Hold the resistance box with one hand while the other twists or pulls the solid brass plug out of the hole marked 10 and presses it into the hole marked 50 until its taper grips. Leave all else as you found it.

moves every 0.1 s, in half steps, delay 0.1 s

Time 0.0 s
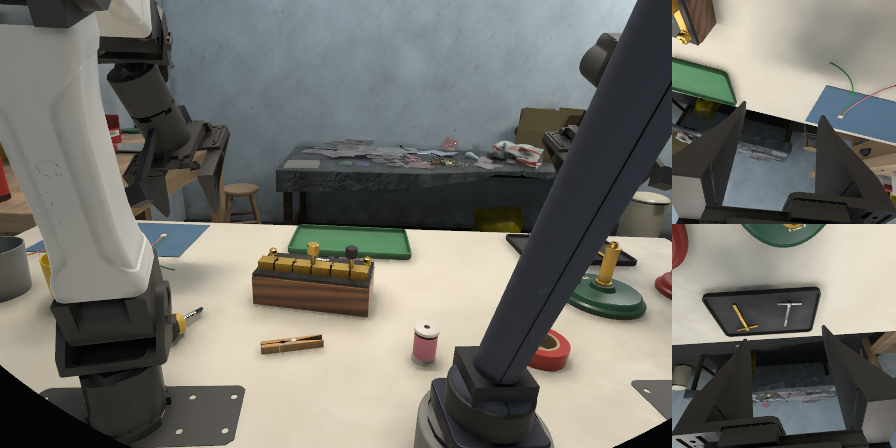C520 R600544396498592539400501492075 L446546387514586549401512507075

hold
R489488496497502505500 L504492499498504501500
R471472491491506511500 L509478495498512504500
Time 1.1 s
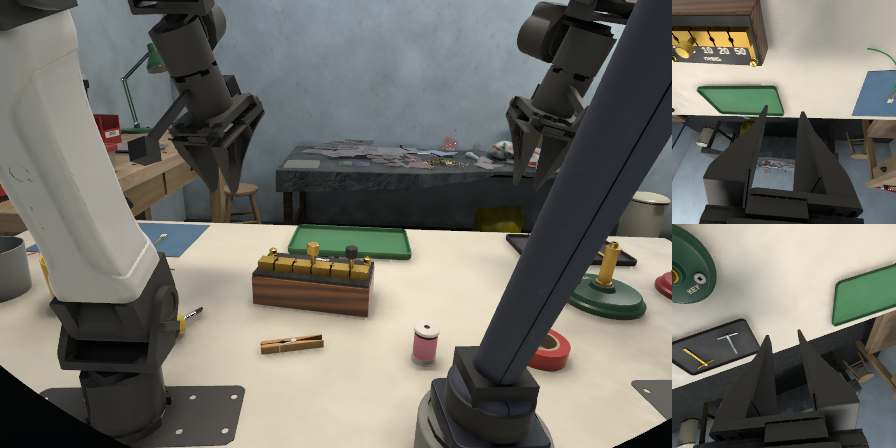C520 R565533386478595523404475509017 L463534379522590537409506540032

R357500460483514520500 L578496465498534510500
R354506460483514523500 L579504466498534510500
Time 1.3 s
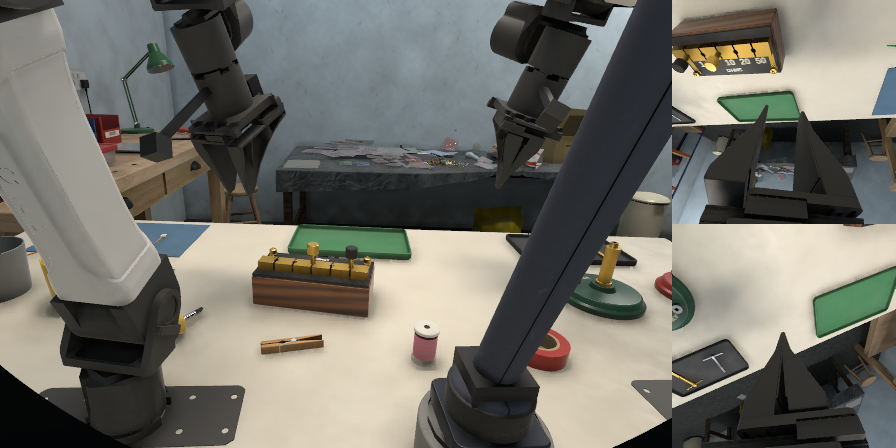C520 R554533383473594519406470515000 L470534375524591534413504549032

R355516461483512523500 L576512466497534508500
R358524461481514524500 L572522464495536510500
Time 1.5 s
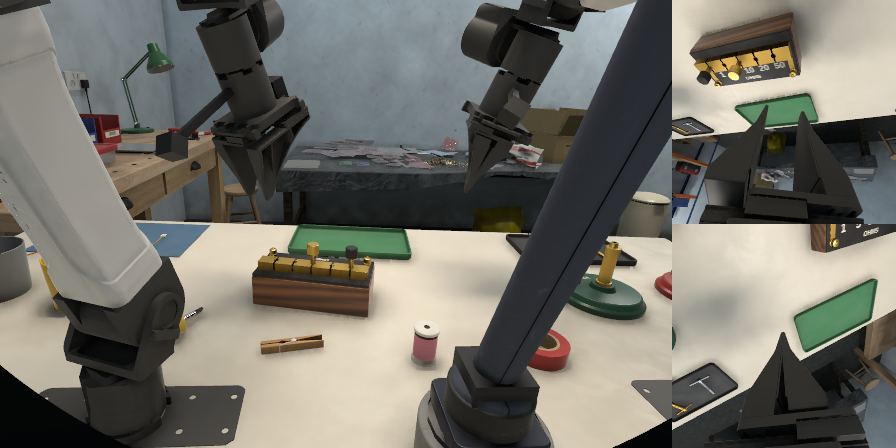C520 R541534379468593516409465521000 L477534373525592531418502558032

R371534464483514523500 L563534466495534510500
R389540466483514523500 L550540470495532510500
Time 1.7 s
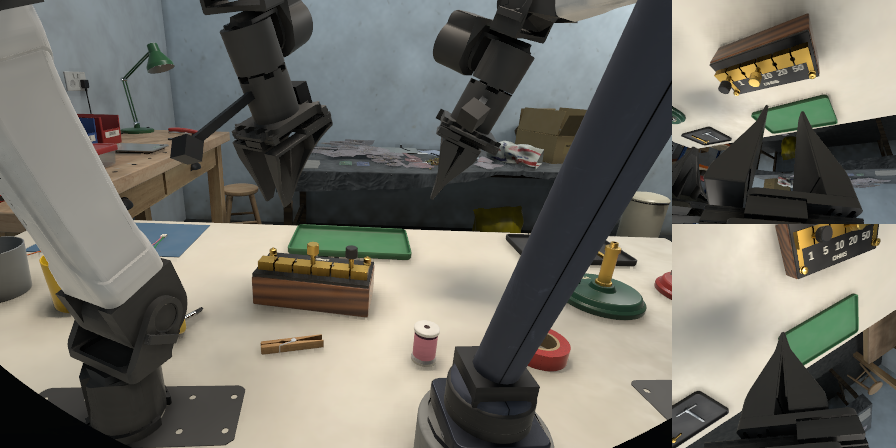C520 R529536376462591513412460526000 L483536370526593527425501566032

R414546471483512520500 L539538477494528508500
R438546477485510516500 L528532484495522507500
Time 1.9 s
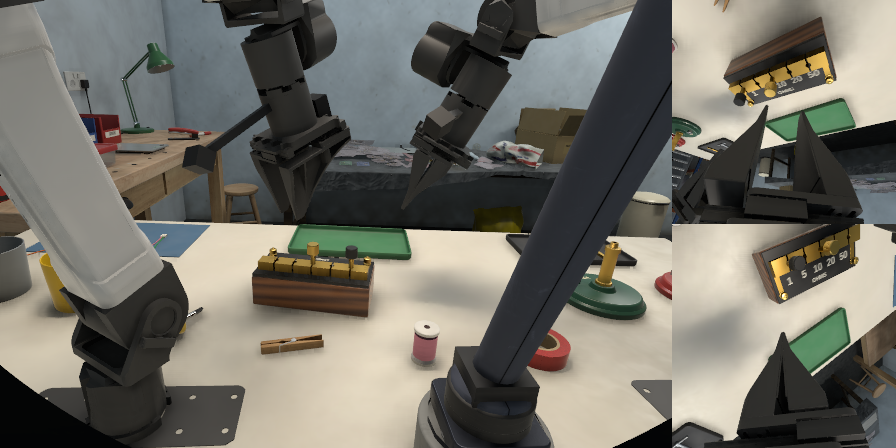C520 R520539374456589510417455532000 L487539367526594524431500573032

R461536486491506511500 L518522490498514504500
L508514493500508503500
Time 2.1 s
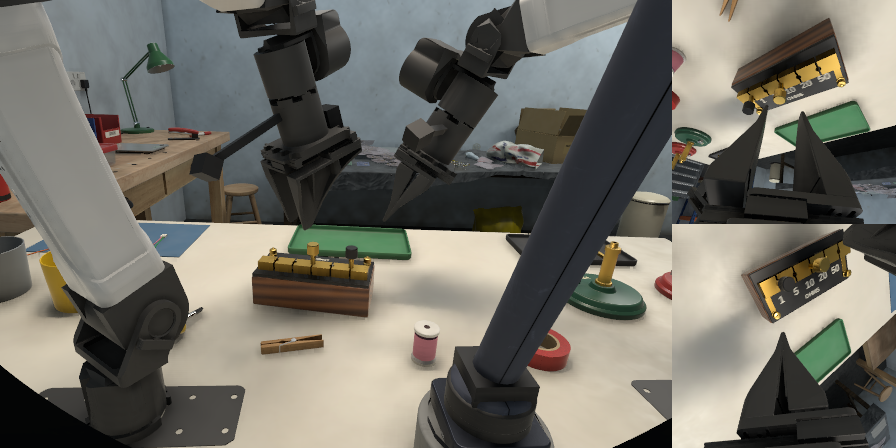C520 R515543372452587508420453536000 L490542366525594521436500577032

hold
hold
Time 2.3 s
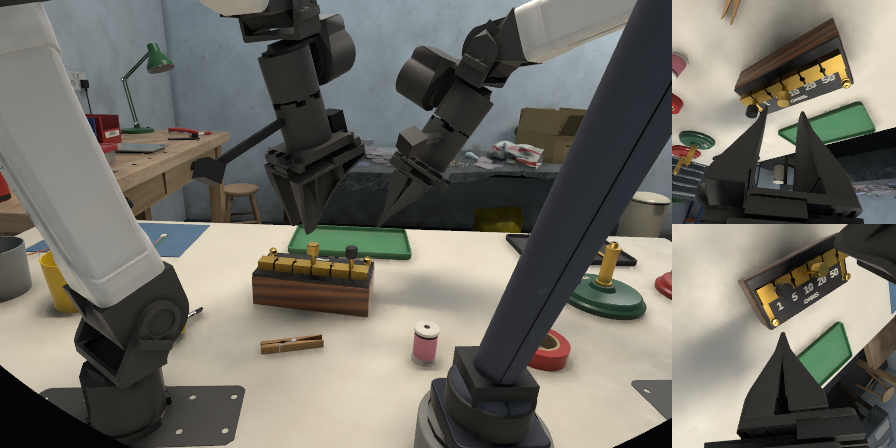C520 R514544372451587508421451537000 L490543365525595520438500578032

R495506497497500500500 L501502502
R482502500496500501500 L507500505500498500500
R464500507497502503500 L511500509502496499500
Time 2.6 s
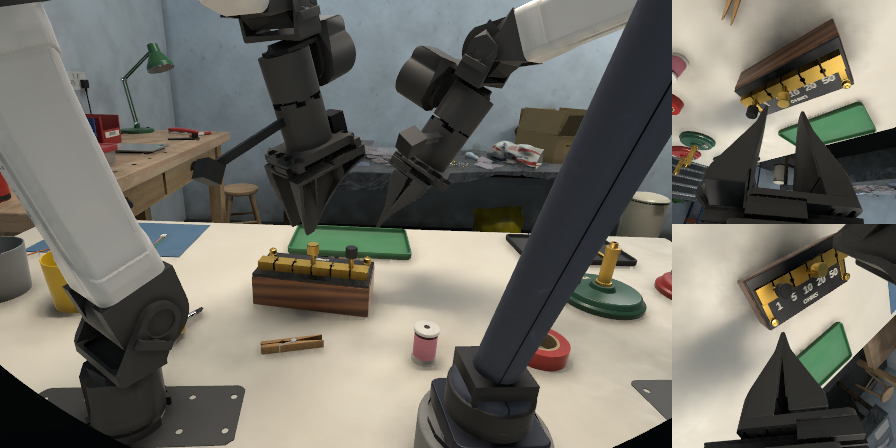C520 R514544372451587508421451537000 L490543365525595520438500578032

R450512512495502504500 L511504509502494499500
R445530510495502504500 L509510508501496502500
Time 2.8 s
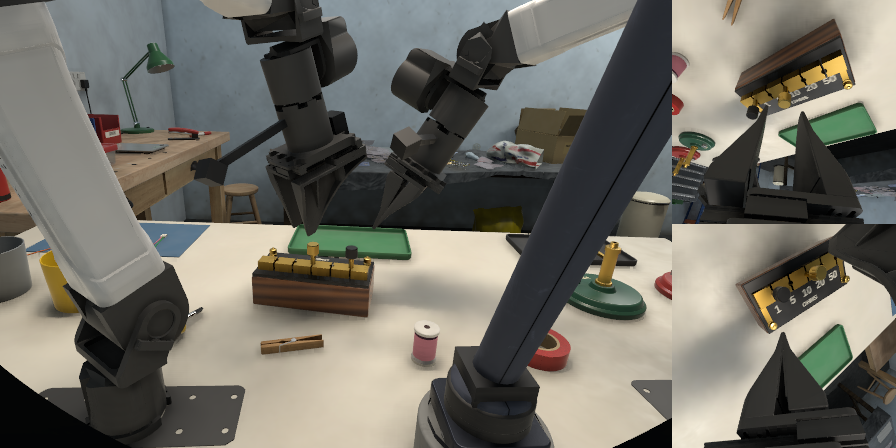C520 R513544372451587507421452537000 L491543365525595520437500578032

R456554507494502502500 L508516506501496502500
R470568502 L507522505
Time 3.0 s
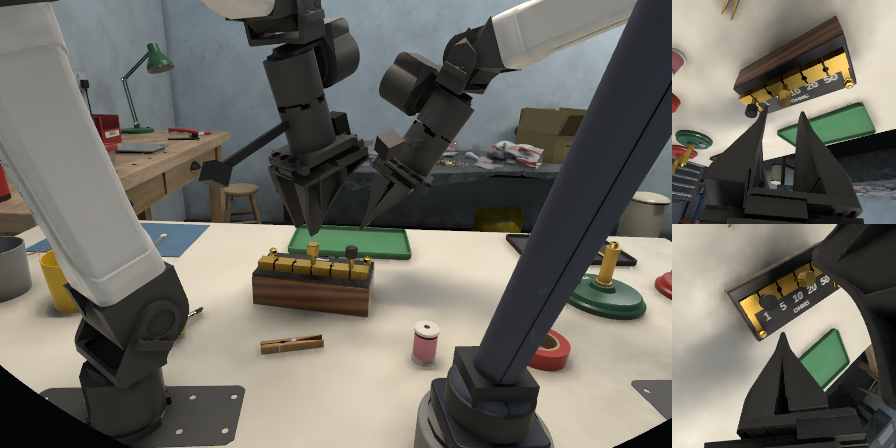C520 R508545373450586506422451539000 L491543366525595521436500577032

R483564502 L504526505498496501500
R492556499497500500500 L504530505
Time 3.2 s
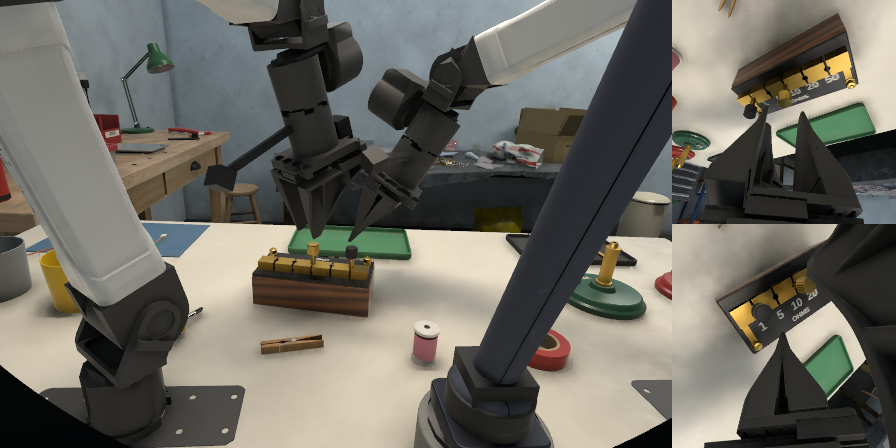C520 R504551374449586506422451540000 L492545367525595521435500576032

R495544497 L505532503
R500540494497500497500 L503532503500498500500
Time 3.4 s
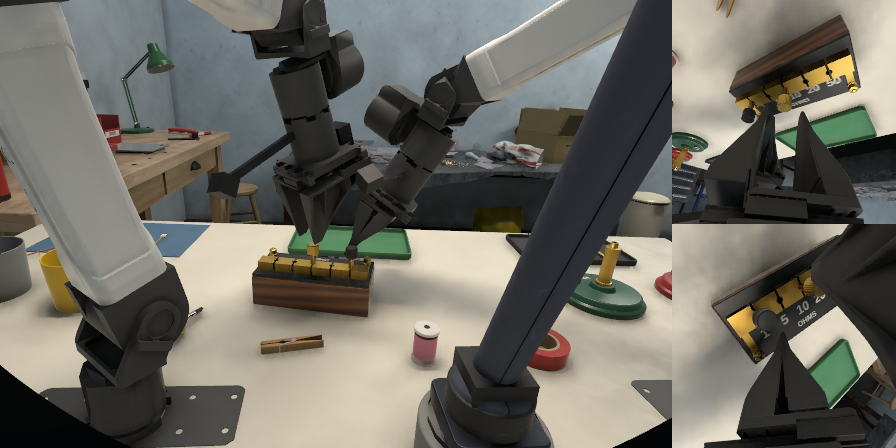C520 R503556374449586505422451540000 L493547367524595521434500575032

R521548487495502485500 L501530502
R544566481491502471500 L500528500
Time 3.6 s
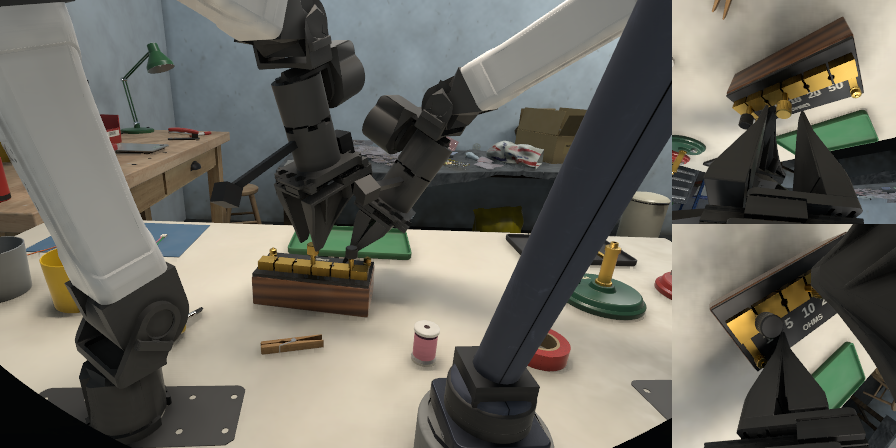C520 R503558374449586505422451540000 L493550368524595521434500575032

R570596468486502456500 L499522498
R592622457481502445500 L499516498
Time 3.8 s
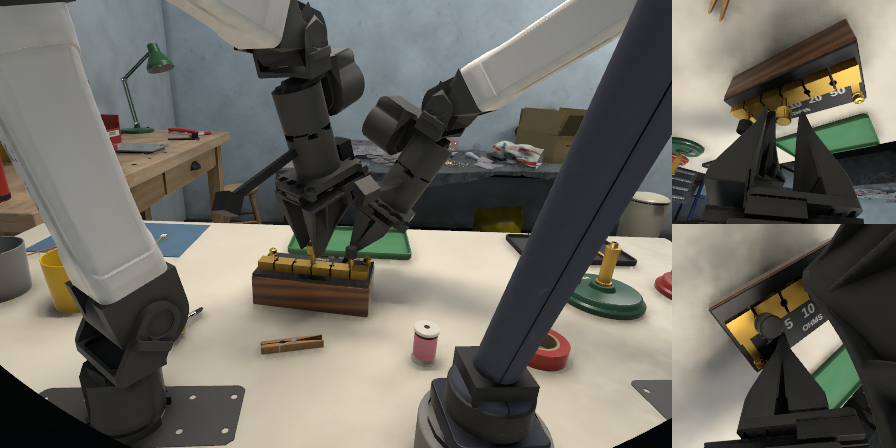C520 R503559374449586506422452540000 L493552368525595521434500575032

R595626454482502442500 L500512500
hold
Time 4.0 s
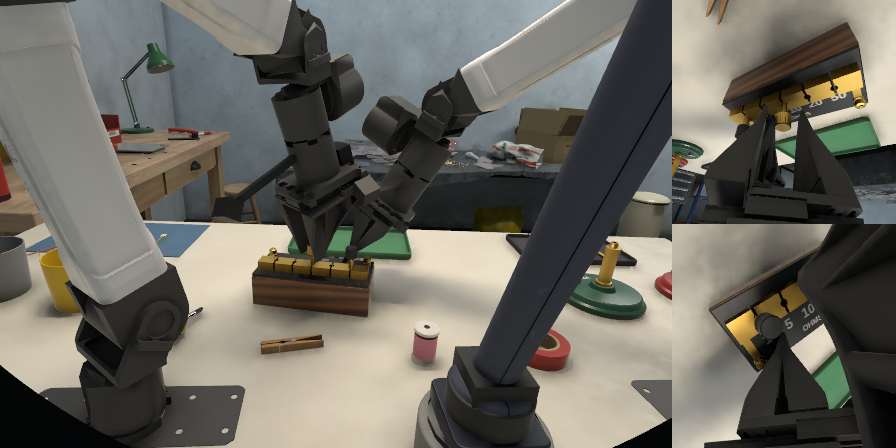C520 R503559374450586506422452540000 L493553368525595521434500575032

R594624456
L499504498500500500468
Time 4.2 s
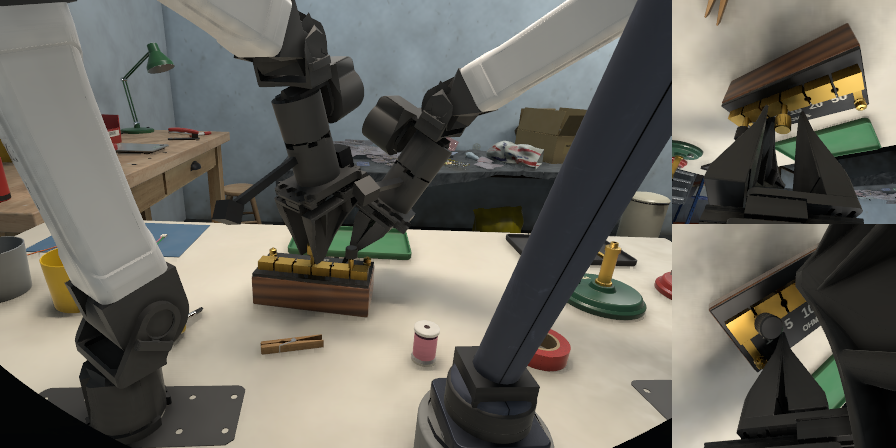C520 R503559374450587505422453540000 L493554368525595521434500575032

hold
L500502500
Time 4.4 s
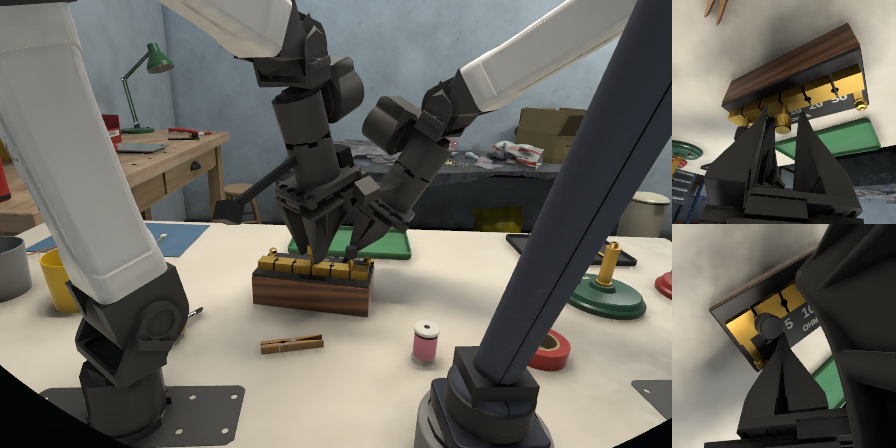C520 R503559374450587506422452540000 L493554368525595521434500575026

hold
hold
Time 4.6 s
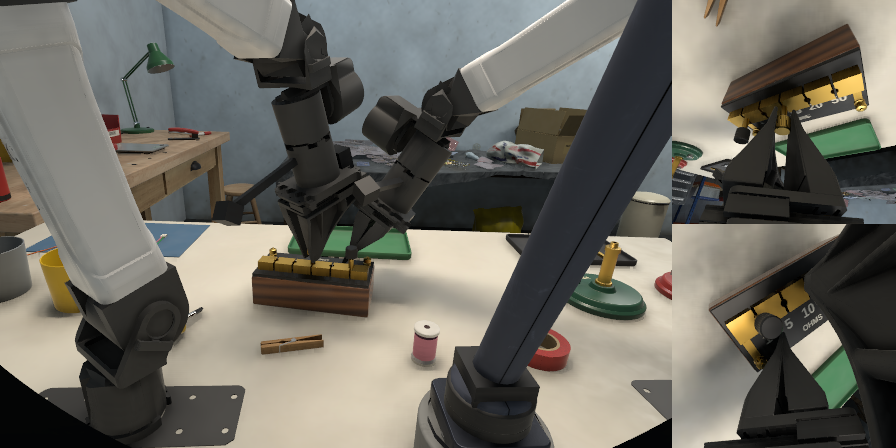C520 R503559374450587506422453540000 L493554368525595521434500575015

hold
L500498500500488500500
L501496502502476499500
L500492503502470499500
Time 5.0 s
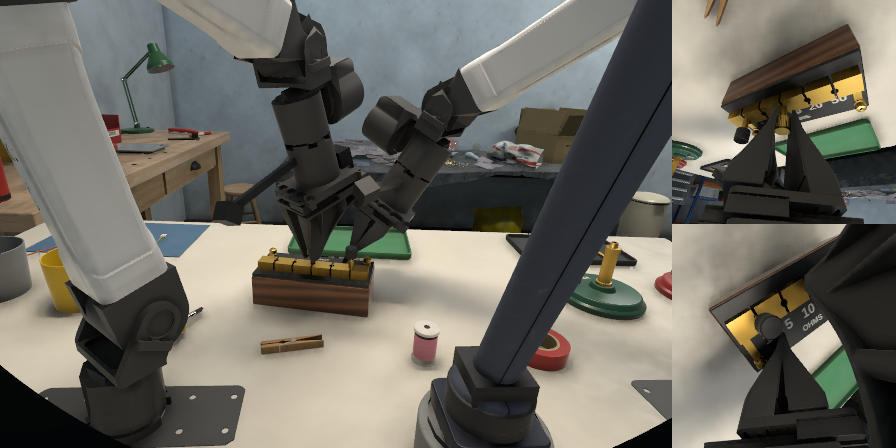C520 R503559374450587505422453540000 L493554367524595522433500574015

L500488503503470500500
L498484501503478500500
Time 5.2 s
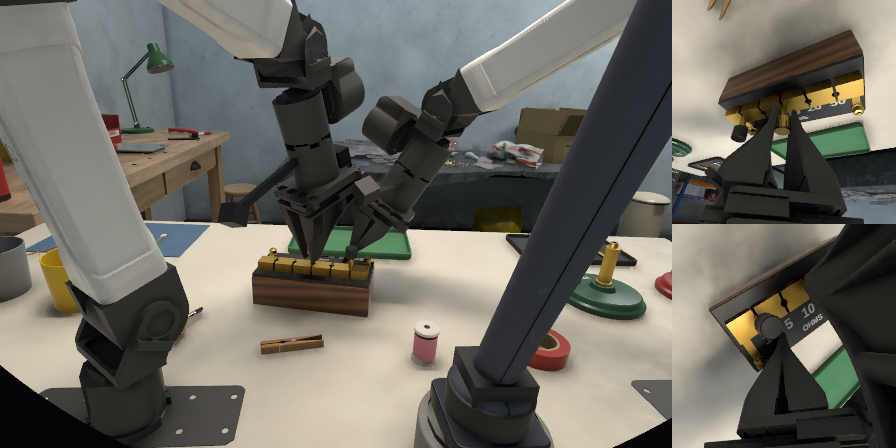C520 R503559374450587505422453540000 L493554368523595523428501569015

L498482501501486502500
L497476503
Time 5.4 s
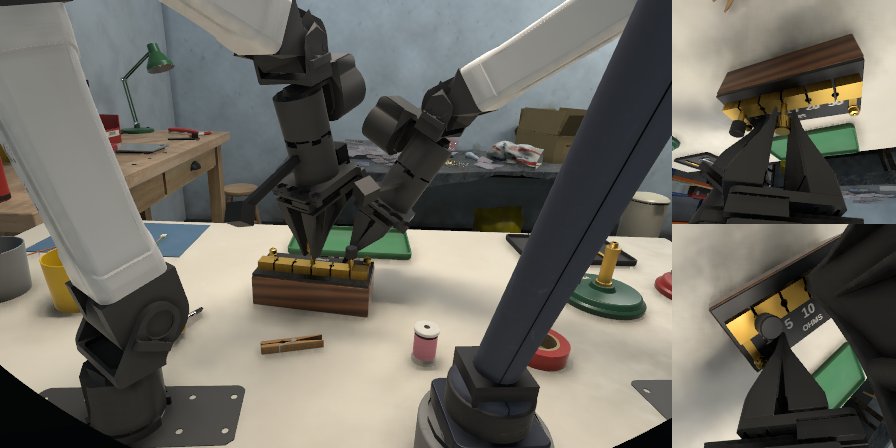C520 R503559374450587505422453540000 L493553368521594526421500562015

L493472504
L480478501500498500500
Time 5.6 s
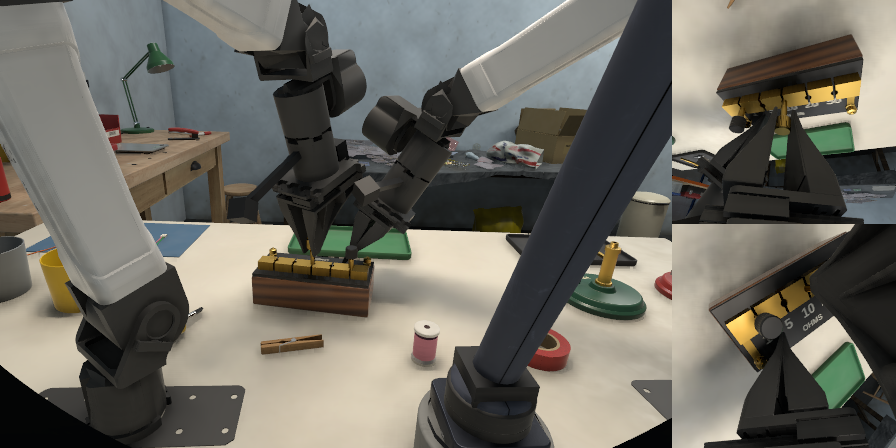C520 R503559374450587505422453540000 L493551368520595526420500560015

L467486502
L453492506500498500500
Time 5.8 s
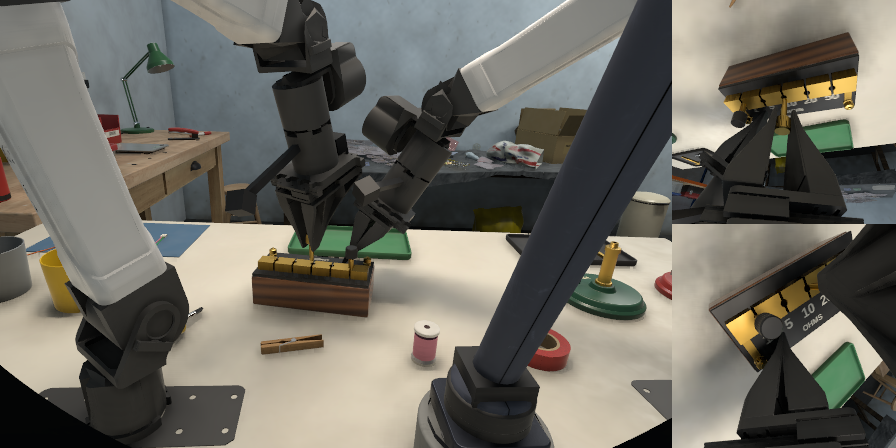C520 R503559374450587505422453540000 L492550368520595526420500560015

L448496510
L450502509
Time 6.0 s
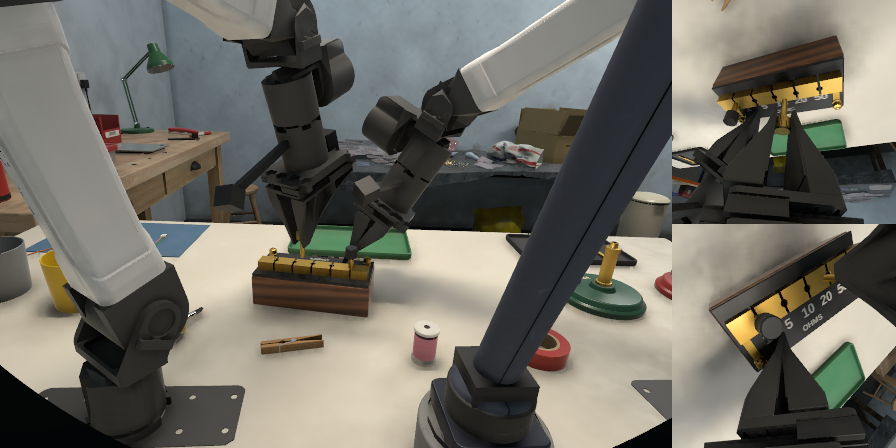C520 R503559374450587505422453540000 L488549368519595526419500559015

L457504508502502499500
L471506506
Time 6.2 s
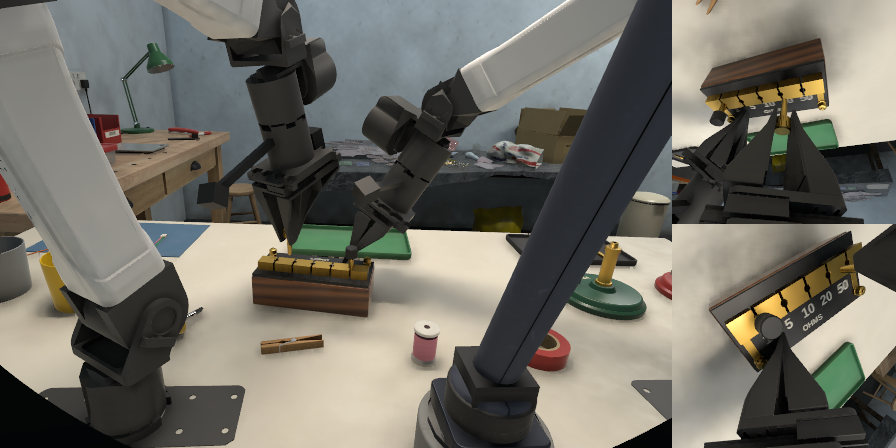C520 R503559374450587505422453540000 L484549369519595526419500559015

L484508503
hold
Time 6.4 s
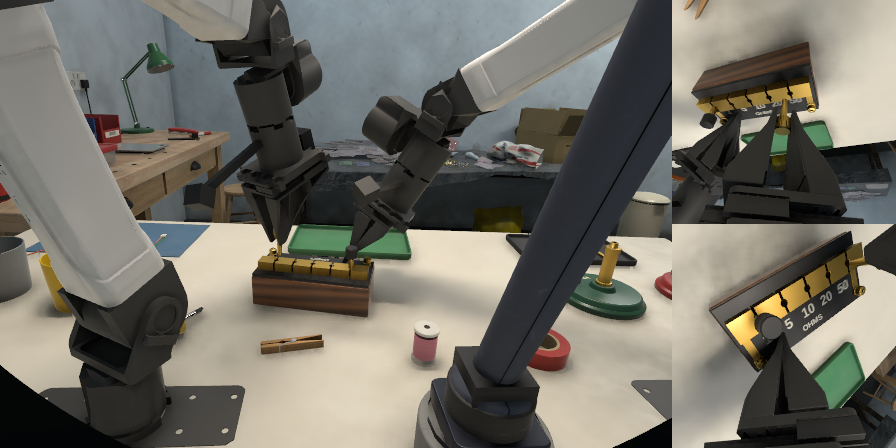C520 R503559374450587505422453540000 L481549370520595526420500559015

hold
hold
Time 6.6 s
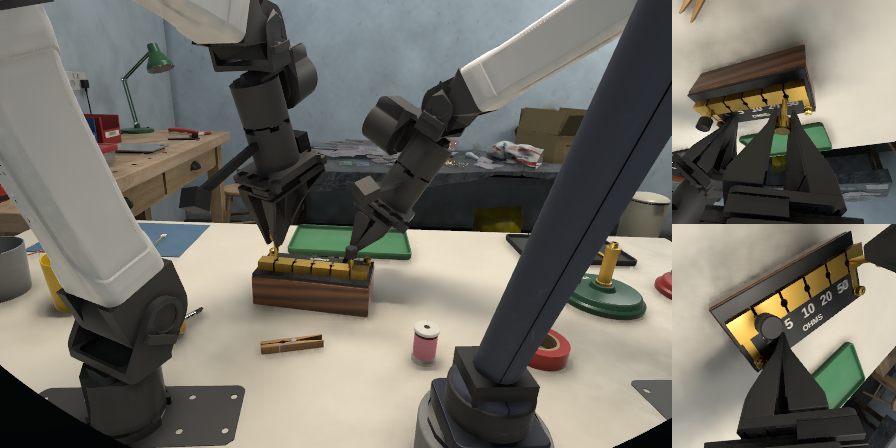C520 R503559374450587506422453540000 L480550370520595526420500560015

L498504501500500500500
L497510500
L497512500
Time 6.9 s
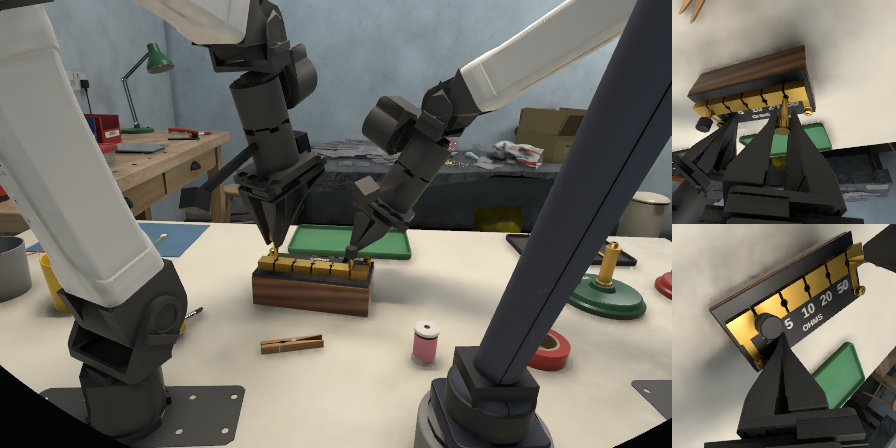C520 R503559374450587506422453540000 L480550370519595526420500560015

L498512501
L500514503
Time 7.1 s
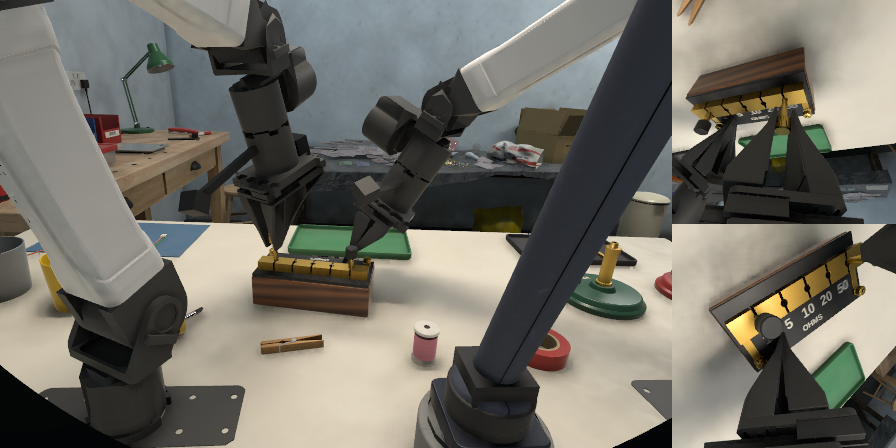C520 R503559374450587506422453540000 L479551370519595526420500559015

L500518503500500500500
L500520503
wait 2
L501514502
L503508503
